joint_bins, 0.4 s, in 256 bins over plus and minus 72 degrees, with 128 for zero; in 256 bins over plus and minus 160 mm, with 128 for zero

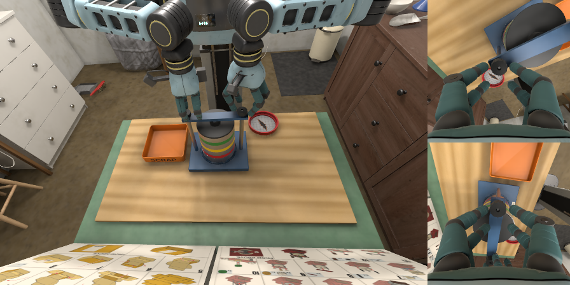R joints 108 28 -99 96 -75 87 59, 465 -71 1023, 0 0 -100, -99 -14 0, 33, tips 18 -24 131, 19 25 131, -19 24 131, -19 -24 131. L joints 96 30 -85 100 -84 97 -46, 453 75 1022, 0 0 -100, -45 -89 0, 33, tips 19 25 131, 19 -25 131, -19 -24 131, -19 24 131. Torso joints 688. Base. Camera 853 37 1404, -58 -9 -81, -3 100 -9

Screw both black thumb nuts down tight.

125 134 133 135 125 131 41 75 128 128 128 128 128 128 128 128 128 128 128 128 130 123 125 124 129 126 219 76 128 128 128 128 128 128 128 128 128 128 128 128 129 128 128 128
